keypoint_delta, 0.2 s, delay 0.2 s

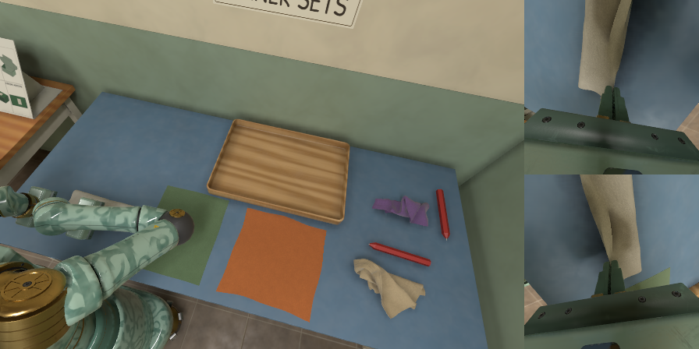R -458 821 325, 9 94 34, 24 -35 91, 2. L -610 826 358, 9 94 33, -23 35 -91, 2. Base. Camera 874, 4 85 53, 100 -5 0

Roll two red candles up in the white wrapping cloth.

R499508497502498503500501495 L499508496502499506500502498 B500500500
